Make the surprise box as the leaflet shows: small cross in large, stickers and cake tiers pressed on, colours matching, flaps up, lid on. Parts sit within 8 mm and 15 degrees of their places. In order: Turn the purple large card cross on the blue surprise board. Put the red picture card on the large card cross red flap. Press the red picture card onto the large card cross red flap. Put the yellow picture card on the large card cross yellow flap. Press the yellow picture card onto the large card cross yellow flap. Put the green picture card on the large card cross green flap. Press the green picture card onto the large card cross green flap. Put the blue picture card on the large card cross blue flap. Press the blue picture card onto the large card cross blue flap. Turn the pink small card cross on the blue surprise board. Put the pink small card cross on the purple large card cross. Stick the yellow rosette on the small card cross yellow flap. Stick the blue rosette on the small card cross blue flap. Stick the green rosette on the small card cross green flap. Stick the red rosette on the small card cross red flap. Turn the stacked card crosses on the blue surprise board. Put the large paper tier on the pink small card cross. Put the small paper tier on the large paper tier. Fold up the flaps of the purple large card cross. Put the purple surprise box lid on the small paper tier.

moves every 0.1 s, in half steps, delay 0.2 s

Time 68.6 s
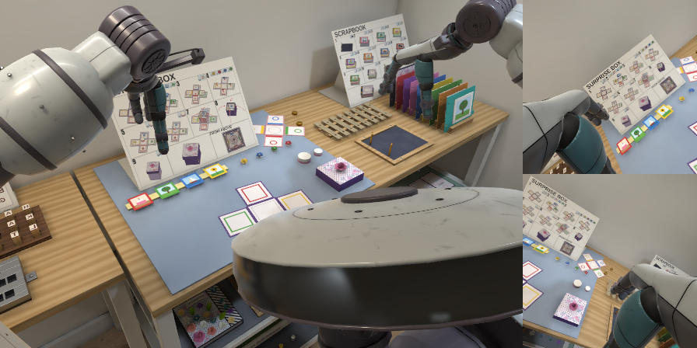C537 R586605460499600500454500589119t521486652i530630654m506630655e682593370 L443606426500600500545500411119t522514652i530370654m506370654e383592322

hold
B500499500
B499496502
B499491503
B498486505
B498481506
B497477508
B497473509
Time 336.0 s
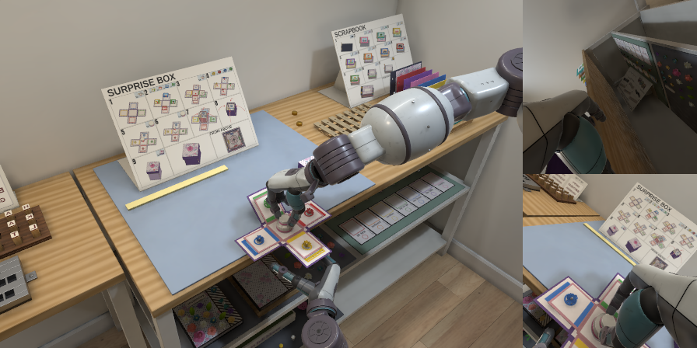C537 R515669426500600500427500569011t522536653i524578655m509556578e641587445 L524693415442500581419502442086t521514652i521370652m509445593e485704254

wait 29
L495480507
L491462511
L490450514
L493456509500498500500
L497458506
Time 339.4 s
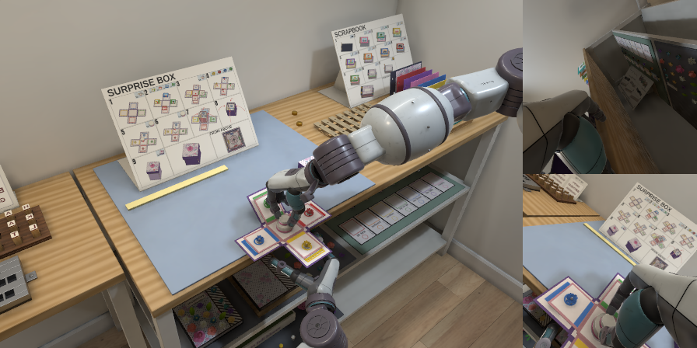C537 R515669426500600500427500569011t522536653i524578655m509556578e641587445 L523688417442500581419502442086t521514652i521370652m509445593e483702256

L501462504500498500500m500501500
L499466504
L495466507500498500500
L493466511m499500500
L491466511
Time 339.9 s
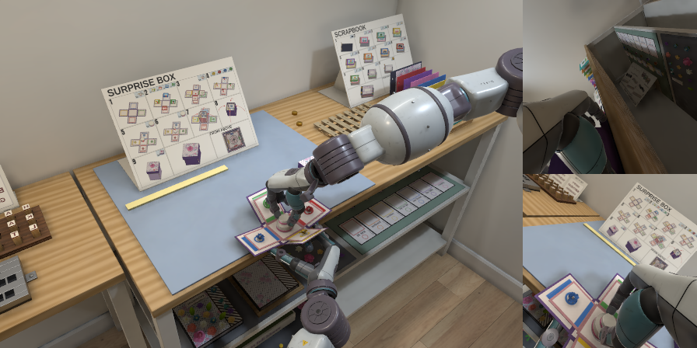C537 R515669426500600500427500569011t522536653i524578655m509556578e641587445 L523680418440499580420501440085t523514652i522371652m509446593e478697261

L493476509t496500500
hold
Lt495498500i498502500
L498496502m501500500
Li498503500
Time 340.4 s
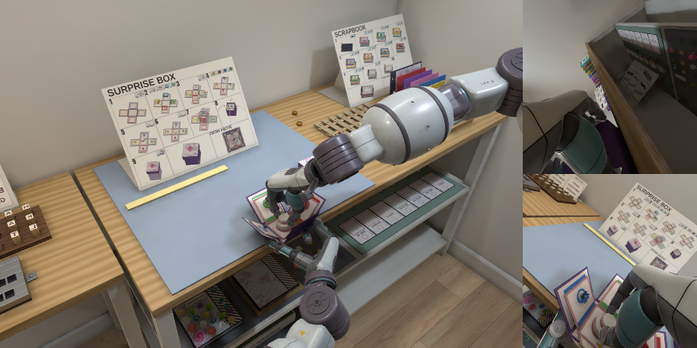C537 R514669426500600500427500569010t522536653i523579655m509556578e641587445 L521674419440499580420501440088t523516651i523370652m508446593e476694265

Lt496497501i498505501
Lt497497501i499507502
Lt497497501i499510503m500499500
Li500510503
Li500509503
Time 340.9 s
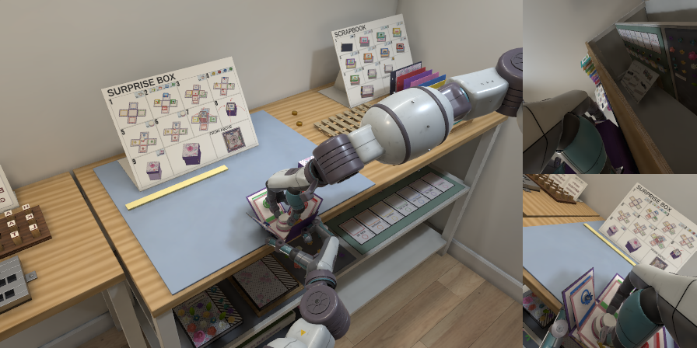C537 R515669426500600500427500569010t522536653i523578655m509556578e641587445 L522674419440499580420501440083t521514652i521374653m509446593e476694265

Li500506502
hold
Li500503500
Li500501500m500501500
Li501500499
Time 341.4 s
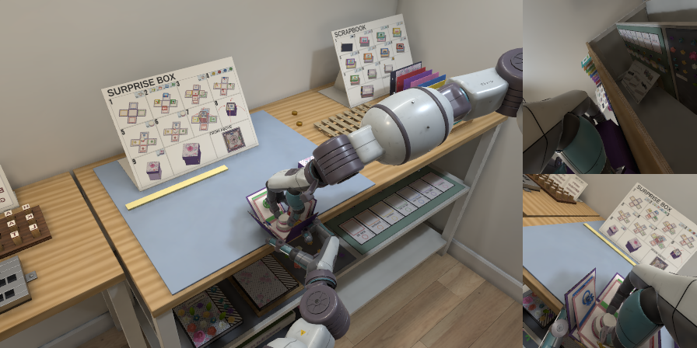C537 R515669426500600500427500569010t522536653i523578655m509556578e641587445 L522673419440499580420502440080t521513652i521380656m509445593e476694265

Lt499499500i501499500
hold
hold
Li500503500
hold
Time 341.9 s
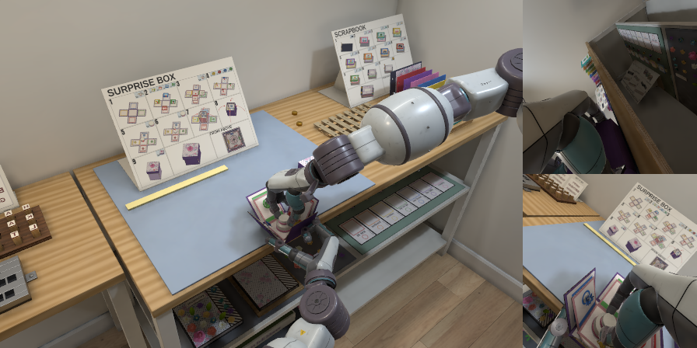C537 R515669426500600500427500569010t522536653i523578655m509556578e641587445 L521673419440499580420502440081t521513652i522378655m509446593e476694265

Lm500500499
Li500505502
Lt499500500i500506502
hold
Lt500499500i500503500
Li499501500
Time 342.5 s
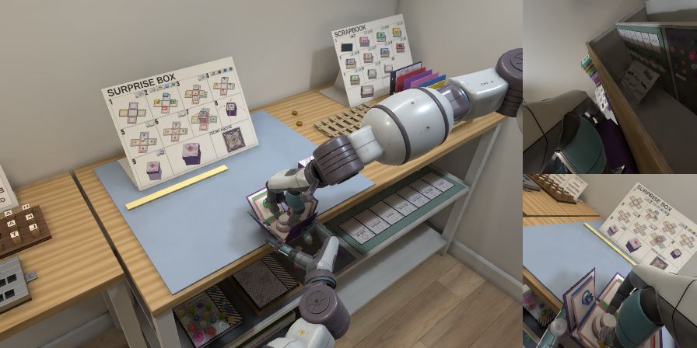C537 R515669426500600500427500569011t522536653i523578655m509556578e641587445 L522673419440499580420502440080t521514652i522380655m509446592e476694265

Lm500500501
Li499500500
hold
Lt499498500
Lt499491503i499506502
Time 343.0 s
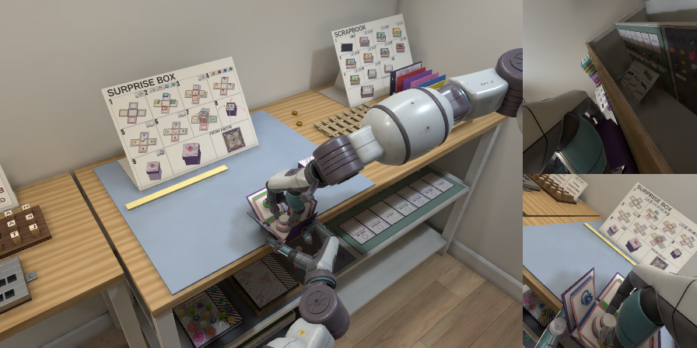C537 R515669426500600500427500569011t522536653i524578655m509556578e641587445 L521674419440499580420501440080t522513652i522380655m509446593e476694265

Lt500489503i500505501m500500498
Lt500487503i500508501m500501496
hold
Li500505501m500500496
Li500504501m500500496
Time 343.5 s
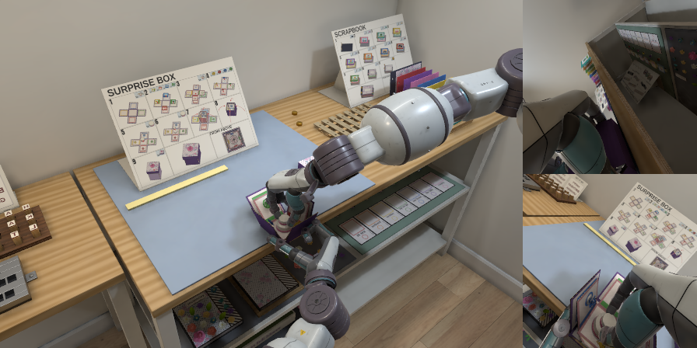C537 R515670426500600500427500569011t522536653i524578655m509556578e641588445 L521673419440499580420501440071t521506654i522383656m508446591e475694265

Lm500500496
Li500504500m500500496
Lm500500496
Lm500500496
Lt501496500m500500496
